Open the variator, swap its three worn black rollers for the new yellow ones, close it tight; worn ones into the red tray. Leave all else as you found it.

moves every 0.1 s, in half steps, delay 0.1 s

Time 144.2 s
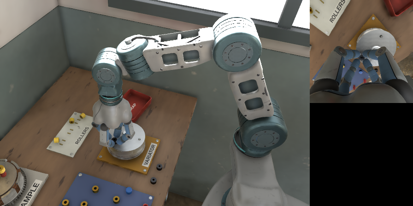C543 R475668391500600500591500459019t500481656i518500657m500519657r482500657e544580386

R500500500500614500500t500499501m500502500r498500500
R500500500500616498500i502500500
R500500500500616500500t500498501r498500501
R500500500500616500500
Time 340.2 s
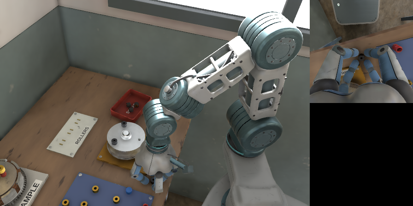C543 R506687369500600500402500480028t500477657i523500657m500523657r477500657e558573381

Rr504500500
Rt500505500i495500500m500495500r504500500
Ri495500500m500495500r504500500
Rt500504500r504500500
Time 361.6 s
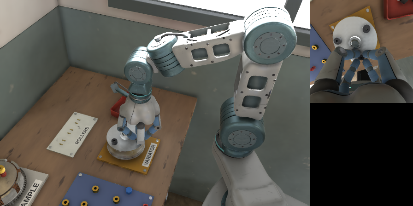C543 R494669395500600500599500514018t500482657i518500657m500518657r481500657e558572384

R502498500500394500500t500499500i501500500m500501500
R502498500500390500500t500499500i502500500m500502500r499500500
R500498500500390500500t500498501r499500501
R500498500500390500500i502500501
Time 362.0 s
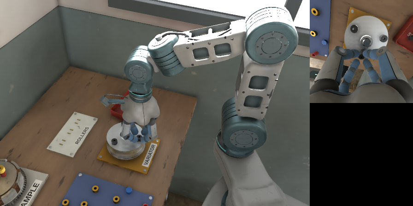C543 R494668395500600500555500583021t500480657i520500657m500520657r480500657e559572384

R500500500500390500500r499500501
R500500500500390500500
R500500500500390500500
R500500500500390500500
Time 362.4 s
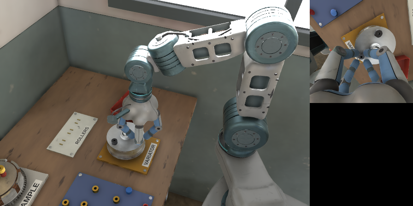C543 R494668395500600500489500599023t500479658i521500658m500521657r479500658e559572385

R500500500500390500500
R500500500500390500500
R500500500500390500500
R500500500500390500500
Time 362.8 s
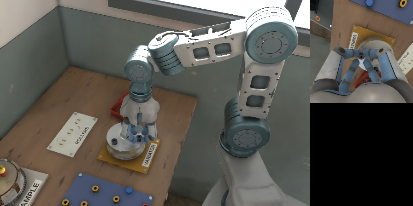C543 R494668395500600500416500554023t500479658i521500658m500521657r479500658e559572385

R500500500500388500500
R500500500500388500500
R500500500502390500500
R500500500502390500500
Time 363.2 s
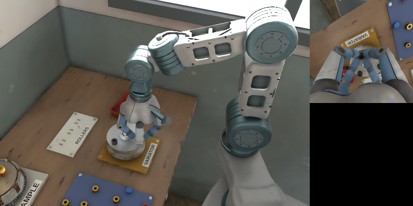C543 R494668395500600500401500487023t500479658i521500658m500521657r479500658e559573385

R500500500500390500500
R500500500500390500500
R500500500500390500500
R500500500500390500500
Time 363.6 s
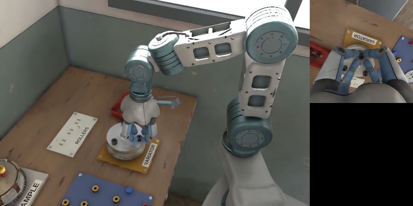C543 R494668395500600500448500415023t500479658i521500658m500521657r479500658e559573385

R500502500500390500500
R500504500502390500500
R500504500502390500500
R500504500500398500500
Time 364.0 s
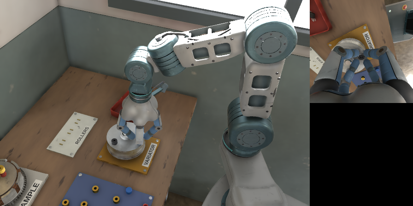C543 R494669395500600500524500403023t500479658i521500658m500521657r479500658e559573385

R500502500500434500500
R500502500500474500500
hold
R500500500
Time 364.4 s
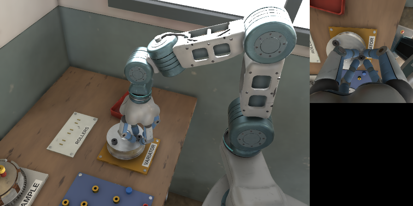C543 R494669395500600500551500414023t500479658i521500658m500521657r479500658e558573385

hold
Rt500505500i494500500m500496501r505500500
R500502500500502500500
Rt500506500r506500500
R500502500500504500500t500502499i496500498m500497498r504500498
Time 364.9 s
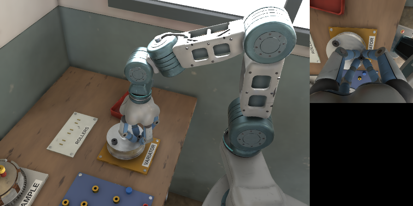C543 R494669395500600500550500414017t500483658i517500658m500518658r482500658e558573386

R500502500500528500500t500507496i489500494m500489494r511500494
R500502500500568500500t500511493i482500489m500482490r518500489
R500502500500598500500m500484491r517500490e504504504
R500500500500608500500t500512494i481500489m500482490r519500489
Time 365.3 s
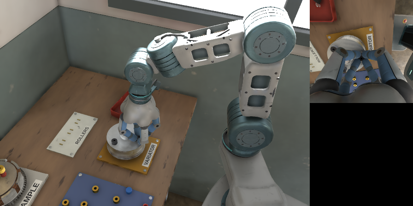C543 R494670395500600500511500401012t500485656i516500657m500516657r485500657e558573386

R500500500500610500500
R500500500500612500500
R500498500500612500500
R500500500500610500500
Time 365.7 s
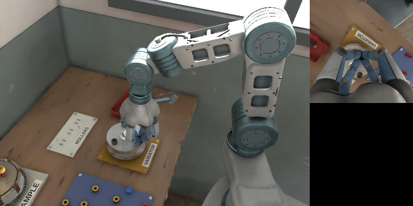C543 R494670395500600500445500417012t500485656i516500657m500516656r484500657e559573386

R500500500500610500500
R500498500500610500500
R500498500500610500500
R500500500500610500500
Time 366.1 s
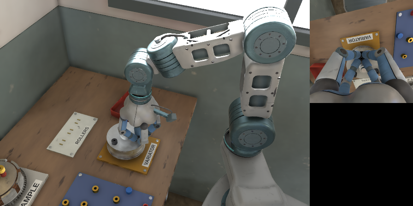C543 R494670395500600500400500491012t500485657i516500657m500516656r484500657e558573385

R500500500500610500500
R500498500500610500500
R500498500500610500500
R500498500500612502500
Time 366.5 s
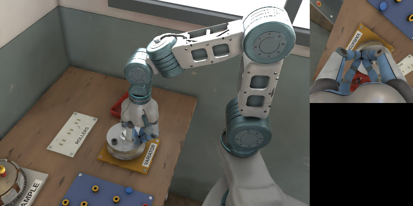C543 R494670395501600500423500564012t500485657i516500657m500516656r484500657e558573385

R500498500500612502500
R500498500500610500500e502502504
R500498500500610500500
R500498500500610500500
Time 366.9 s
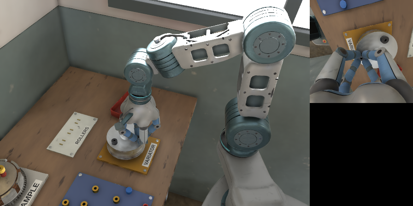C543 R494670395500600500483500598012t500485657i516500657m500516656r484500657e558573385

R500500500500610500500
R500498500500610500500
R500498500500610502500
R500498500500610500500
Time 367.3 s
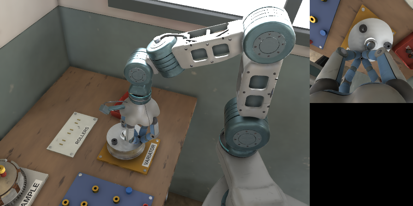C543 R494670395500600500558500582012t500485657i516500657m500516656r484500657e558573385

R500498500500612500500
R500498500500612500500
R500498500500586500500
R500498500500544500500
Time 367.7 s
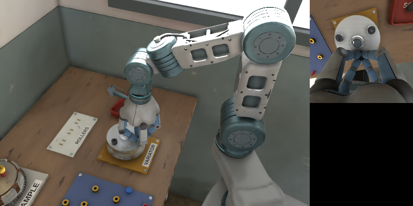C543 R494670395500600500599500517012t500485657i516500657m500516656r484500657e558572384

hold
Rt500509495i484500491m500486492r516500491
Rt500507496i487500493m500489494r513500493
Rt500506497i490500495m500491496r510500495
Rt500502499i496500498m500497498r503500498
R500498500500498500500t500499500i501500500m500501500r499500500
R500496500500496500500t500497500i503500500m500503500r497500500
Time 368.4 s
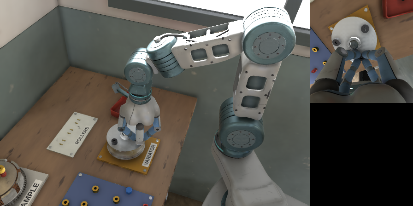C543 R494670395500600500600500506014t500484657i516500657m500517657r483500657e558572384

R500494500500488500500
R502494500500454500500
R502496500500416500500t500499500i501500500r499500500
R500496500500394500500t500498500i502500500m500501500r498500500
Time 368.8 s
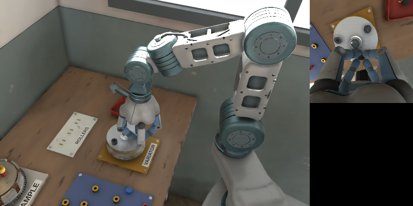C543 R494669395500600500598500520019t500481657i519500657m500519657r481500657e558572384

R500496500500390500500t500498501
R500498500500390500500m500502501
R500498500500390500500r499500501
R500500500500388500500
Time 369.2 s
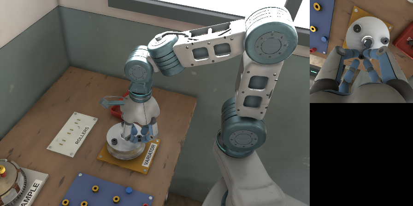C543 R494668395500600500556500583022t500479657i521500657m500520657r479500657e559572384

R500500500500388500500
R500500500500390500500
R500500500500390500500
R500500500500390500500
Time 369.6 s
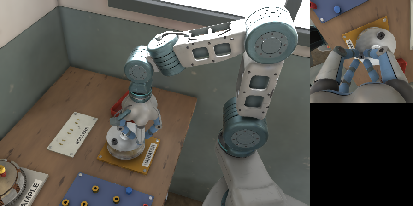C543 R494668395500600500480500598023t500479658i521500657m500521658r479500658e559572385

R500500500500390500500
R500500500500390500500
R500500500500390500500
R500500500500390500500
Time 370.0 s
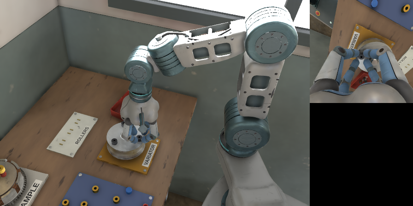C543 R494668395500600500416500554023t500479658i521500657m500521658r479500658e559572385

R500500500500390500500
R500500500500390500500
R500498500500390500500
R500498500500390500500
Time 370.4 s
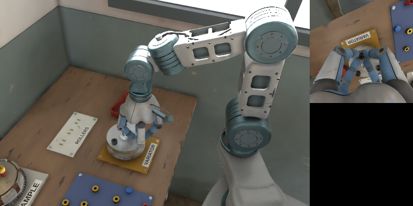C543 R494668395500600500402500478023t500479658i521500657m500521658r479500658e559573385

R500500500502390500500
R500502500502390500500
R500504500500390500500
R500504500500390500500
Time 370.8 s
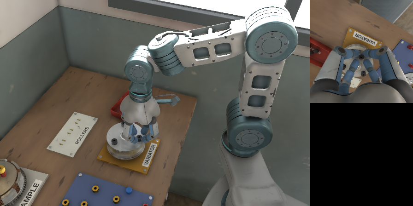C543 R494668395500600500447500415023t500479658i521500657m500521658r479500658e559573385

R500504500500390500500
R500504500500390500500
R500504500500396500500
R500502500500434500500
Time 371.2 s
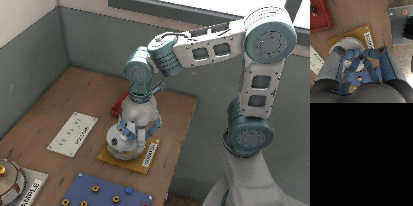C543 R494669395500600500523500403023t500479658i521500657m500521658r479500658e558573385

R500500500500474500500
R500500500
hold
hold
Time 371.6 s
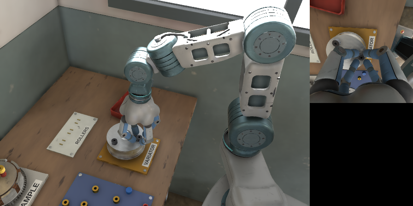C543 R494669395500600500551500414023t500479658i521500657m500521658r479500658e558573386

hold
hold
R500502500
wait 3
R500502500t500505500i496500501m500495500r506500500
R500502500500502500500
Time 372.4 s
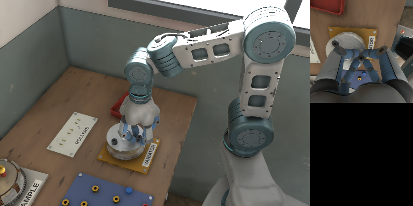C543 R494670395500600500551500414023t500479658i521500657m500521658r479500658e558573386

R500502500500504500500t500505500m500494500
R500502500500512500500t500502499i498500499m500497499r503500498
R500502500500546500500t500505497i492500495m500492495r509500495
R500502500500584500500t500509495i487500492m500487492r514500492e504504504
